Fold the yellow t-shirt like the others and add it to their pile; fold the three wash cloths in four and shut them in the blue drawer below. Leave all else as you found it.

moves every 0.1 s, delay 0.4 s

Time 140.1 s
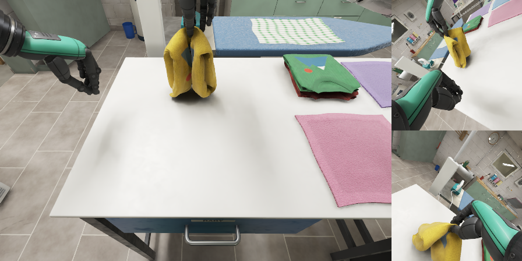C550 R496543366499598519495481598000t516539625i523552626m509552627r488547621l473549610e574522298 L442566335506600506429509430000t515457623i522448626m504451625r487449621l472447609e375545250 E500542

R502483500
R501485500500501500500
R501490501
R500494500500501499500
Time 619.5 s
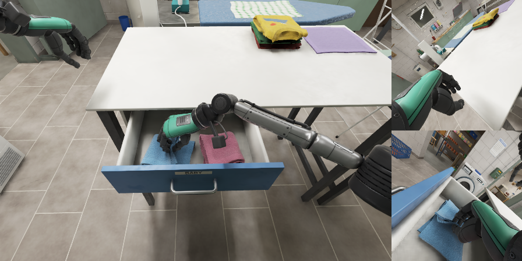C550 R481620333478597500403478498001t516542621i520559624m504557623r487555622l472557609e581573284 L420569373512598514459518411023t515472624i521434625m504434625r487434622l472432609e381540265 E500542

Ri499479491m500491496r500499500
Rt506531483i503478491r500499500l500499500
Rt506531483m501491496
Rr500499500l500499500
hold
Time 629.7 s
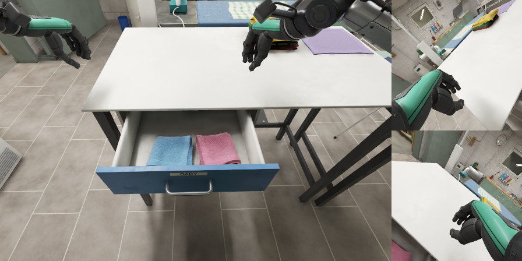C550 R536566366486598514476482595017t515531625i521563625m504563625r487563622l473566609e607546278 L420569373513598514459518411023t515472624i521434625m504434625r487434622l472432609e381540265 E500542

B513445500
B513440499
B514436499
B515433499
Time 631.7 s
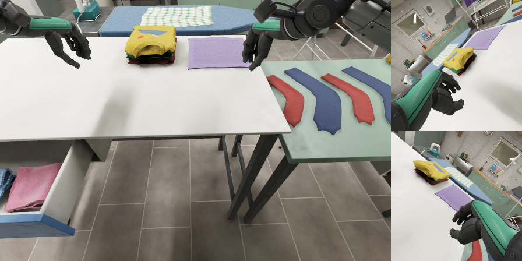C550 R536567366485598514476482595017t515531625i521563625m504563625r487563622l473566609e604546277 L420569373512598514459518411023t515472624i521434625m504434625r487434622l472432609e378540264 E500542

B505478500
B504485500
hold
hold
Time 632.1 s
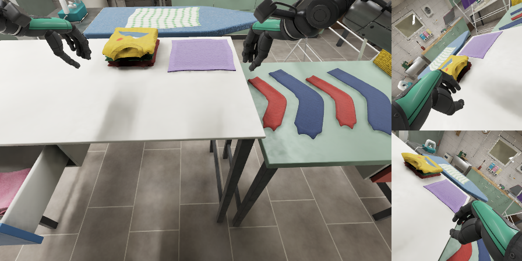C550 R536567366485598514476482595017t515531625i521563625m504563625r487563622l473566609e605546277 L420569373512598514459517411023t515472624i521434625m504434625r487434622l472432609e379540264 E500542

hold
hold
hold
hold
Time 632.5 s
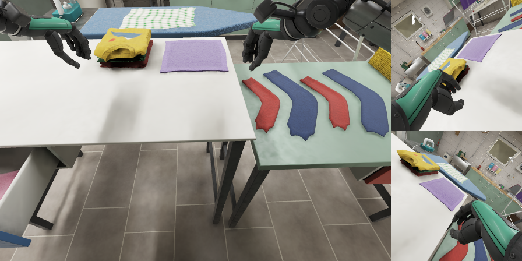C550 R536567366485598514476482595017t515531625i521563625m504563625r487563622l473566609e607546277 L420569373512598514459517411023t515472624i521434625m504434625r487434622l472432609e381540264 E500542

hold
hold
hold
R499500501 L505500500t500499500r500501500l500501500
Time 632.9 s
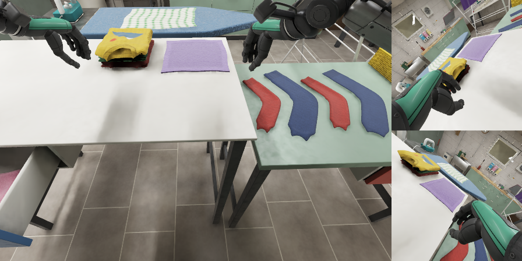C550 R536567366486598514476482595017t515531625i521563625m504563625r487563622l473566609e607546278 L420569373512598514459518411023t515472624i521434625m504434625r487434622l472432609e381540265 E500542

R498501504 L512500502500499500500
R496502507500501500500 L521502504500498499500t500495499i500502500m500501500
R494504510 L529502506499496499500t500499500m500502500l500501500
R492505513500501500500 L537504508499496499500t500497499m500501500
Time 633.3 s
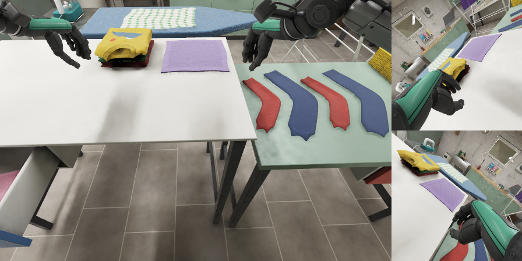C550 R536567367486598514476482595017t515531625i521563625m504563625r487563622l473566609e607546278 L420569373512598514459518411023t515472624i521434625m504434625r487434622l472432609e382540265 E500542

R491506515500501500500 L543504509500495499500t500501500m500501500r500501500l500501500
R491506518500502500500 L547505511500495499500
R490507520 L549504512500495499500m500499500r500501500l500501500e520500524
R489508521 L549505513499495499500t500497500i500502500m500501500e523499525
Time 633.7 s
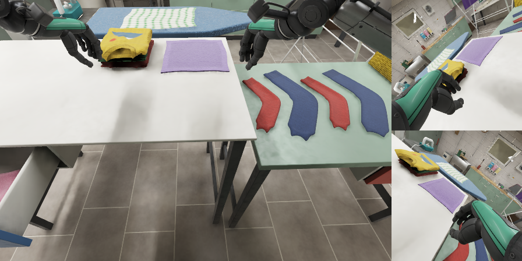C550 R534568370486598514477483596017t515531625i521563625m504563625r487563622l473566609e605546280 L429570375513598513462517409019t515469624i521436625m504435625r487435622l473433609e383540268 E500542

R489509522501501500500 L548506514499494498500t500500501i500501500r500501500l500501500e526501525
R490509523501502500500 L545507515500495499500t500496499i500502499e528502524
R491508523 L540507515500495499500t500501500i500501500m500501500l500501500
R492509522500501500500 L532507515500496499500i500500501r500501500
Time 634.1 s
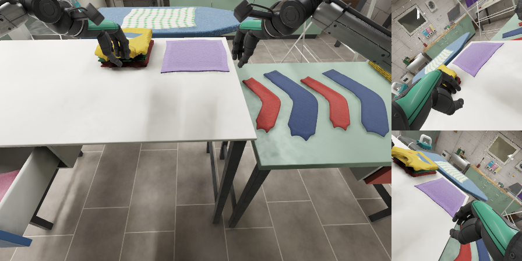C550 R530571377486598514478483596017t515531625i521563625m504563625r487563622l473566609e599547285 L449572379513598514469517407019t515470624i521436625m504435625r487436622l473434609e390541276 E500542

R492509522 L525508516500497499500i500499501
R493510525 L518510520501497500500
R494512528 L513512525
R495515531 L510514531500498500500
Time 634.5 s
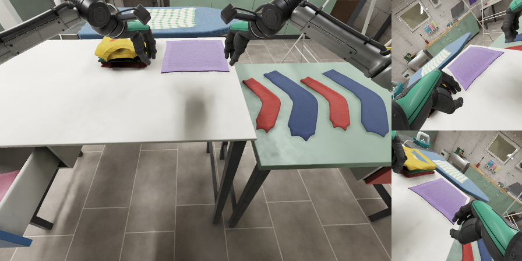C550 R526575387486598514480483596017t515531625i521563625m504563625r487563622l473566609e591548290 L467575386514598514476517404015t515468624i521438625m504437625r487436622l473435609e401542286 E500542

R495516533 L509516535
R495516533 L508517536501499500500
R496515531 L507517534501499500500
R497513523 L504515526
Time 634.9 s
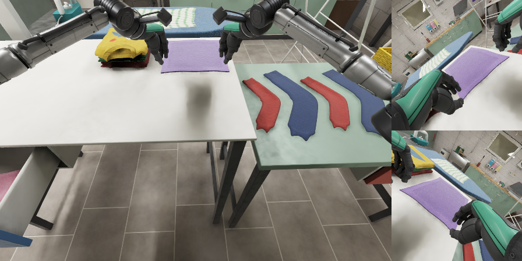C550 R523580398486598514480484597017t515531625i521563625m504563625r487563622l473566609e581548295 L474580395514598514479517404017t515469624i521437626m504437625r487437621l473435609e412543293 E500542

R498510516 L503512517501499500500
R499509508 L501510509
R498508502e482496499 L500508504e515500500
R501509500e497503499 L499508501e507500500
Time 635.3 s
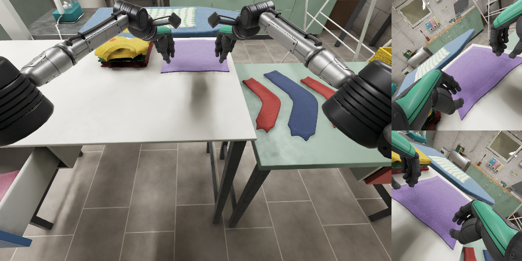C550 R521587410486598514480484597017t515531625i521563625m504563625r487563622l473566609e562546300 L477587409514598514481516403017t515469624i521437626m504437625r487437621l473435609e432544299 E500542

R500505500e503503499 L501504501e505499499
R501506498e507506499 L500506499e503502499
R500504499e506505500 L500504499e503502499
Re503503500 Le502501499
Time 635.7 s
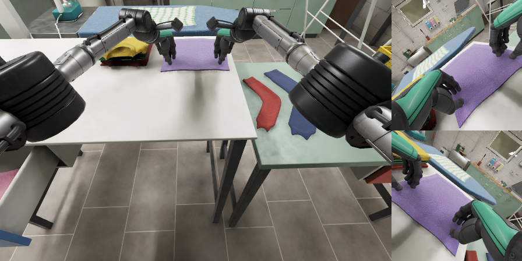C550 R521590413486598514480483597017t515531625i521563625m504563625r487563622l473566609e547541300 L478590412514598515481517403017t515469624i521437626m504437625r487437621l473435609e444543300 E500542

R500503500t500499500 L500503500
Lt500501501
Rt500498500
Lt501502501
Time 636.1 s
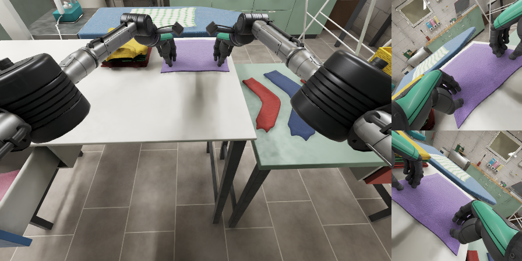C550 R521592413486598515481483597015t515532624i521563625m504563625r487563622l473566609e549543301 L478592413514598515481517403016t515468624i521437626m504437625r487437621l473435609e446543300 E500542

R500501500t500497500 L500502499
R500501499 L500502498
R500500496 L500501494t501503501
R501500491t500497501 L501501490
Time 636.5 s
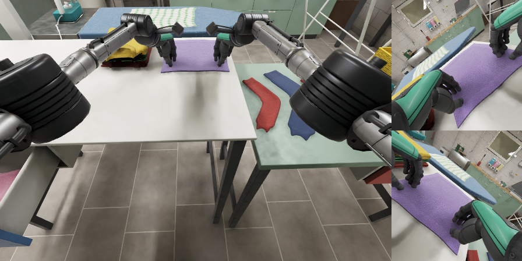C550 R521592413486598515481483597015t515532624i521563625m504563625r487563622l473566609e548543301 L478592413514598515481518403015t515468624i521437626m504437625r487437621l473435609e446544300 E500542

R501501486t499496501 L500501486t500504501
R501501482 L501501482t500505501
R501501479 L501501479
R502501477t500496501 L501501477t500505500
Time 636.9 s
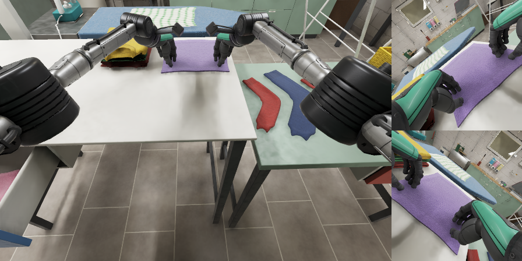C550 R521592411487598515481483597016t515532624i521563625m504563625r487563622l473566609e557546300 L478592410514598515481518403015t516467624i521437626m504437625r487437621l473435609e438545299 E500542

R502502474 L501501474
R502501473 L501501472e470500490
R502501470 L502501470e472499489
R502501469t500495502 L502501469t499503501e475500489
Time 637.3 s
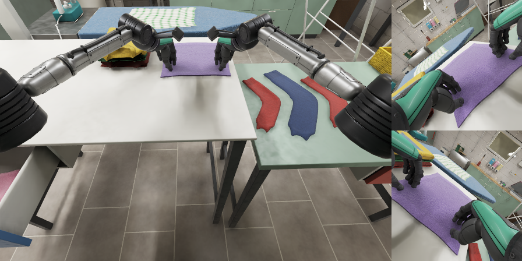C550 R521592405487598515481483597016t515532624i521563625m504563625r487563622l473566609e569550298 L478592404514598515481518403016t515468625i521437626m504437625r487437621l473435609e428547298 E500542

R502502468 L502501468
R502502468e525502486 L502501468
R502502467e524501486 L502501468
R502502467e523501485 L502501467
